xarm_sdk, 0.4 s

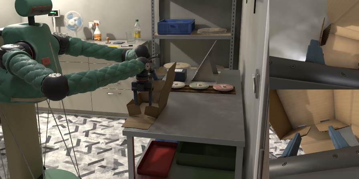R 782 -121 86, 1 0 -100, 100 -2 1, 69. L 792 169 128, 50 -12 -86, -3 -99 13, 0. Base. Camera 1244 -1705 666, -29 91 -29, 95 29 -4
right.set_servo_cartesian([781.8, -121.3, 85.7, 179.6, 0.0, 88.7])
right.set_gripper_position(530)
left.set_servo_cartesian([791.6, 168.7, 127.8, 171.7, -29.8, 2.3])
left.set_gripper_position(0)
base.move(0.0, 0.0, 0.0)

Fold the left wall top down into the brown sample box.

right.set_servo_cartesian([781.7, -121.6, 72.0, 176.7, 0.3, 88.7])
right.set_gripper_position(383)
left.set_servo_cartesian([790.8, 129.2, 136.7, 180.0, -30.1, -1.7])
base.move(0.0, 0.0, 0.1)
